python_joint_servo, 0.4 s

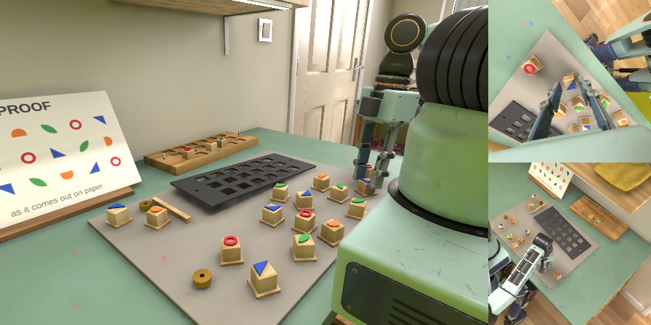R joints 126 94 100 141 -80 95 -45, 204 -230 55, 5 9 -99, -87 49 0, 41. Torso joints 317. Base. Camera 20 372 301, 63 -69 -36, -74 -68 0
arm.servo_j([2.193, 1.642, 1.749, 2.455, -1.403, 1.666, -0.782])
arm.gripper.move(0.041)
torso.move(0.317)
base.move(0.000, 0.000, 0.000)

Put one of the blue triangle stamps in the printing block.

arm.servo_j([2.199, 1.655, 1.705, 2.460, -1.447, 1.648, -0.788])
